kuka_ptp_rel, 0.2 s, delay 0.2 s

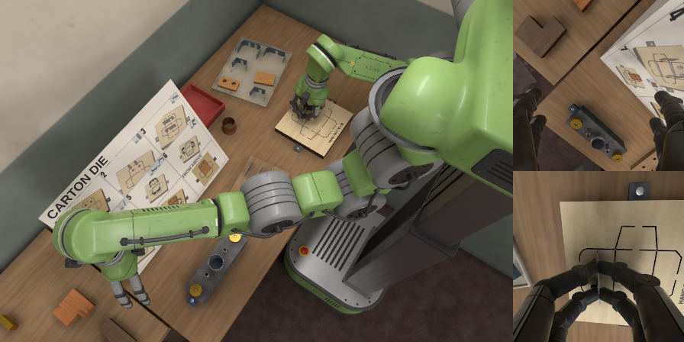R joints -31 -53 80 79 131 128 -17, 345 -53 43, 10 0 -100, -100 -2 -10, 0, tips 18 -6 145, 18 5 146, -18 6 145, -18 -5 145. L joints 50 11 79 21 123 143 -152, 402 580 164, 0 0 -100, 71 -71 0, 126, tips 18 74 147, 18 -74 147, -18 -74 147, -18 74 147. Torso joints 786. Base. Camera 95 561 979, 25 -35 -90, -82 -57 0

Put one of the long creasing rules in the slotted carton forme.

R: PTP_REL {A1 -1.39, A2 -1.08, A3 0.23, A4 1.09, A5 -1.39, A6 0.33, A7 1.34}
L: PTP_REL {A1 0.02, A2 -0.06, A3 0.06, A4 0.01, A5 0.00, A6 0.02, A7 -0.03}
